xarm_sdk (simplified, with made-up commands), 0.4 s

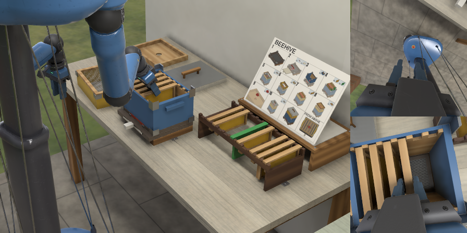R 544 10 189, 45 -13 -88, -26 -96 1, 27. L 216 227 237, 0 1 -100, 0 -100 -1, 32. Base. Camera -972 -1355 1381, 65 53 -54, 64 -77 1
right.set_servo_cartesian([544.5, 9.6, 188.6, 179.6, -28.0, -15.1])
right.set_gripper_position(244)
left.set_servo_cartesian([216.0, 227.0, 236.8, -179.6, -0.3, -0.1])
left.set_gripper_position(288)
base.move(0.0, 0.0, 0.0)

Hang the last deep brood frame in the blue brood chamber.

right.set_servo_cartesian([548.3, -33.1, 227.7, 179.7, -28.0, -15.2])
left.set_servo_cartesian([216.0, 226.8, 236.8, -179.6, -0.2, -0.1])
base.move(0.0, 0.1, 0.0)
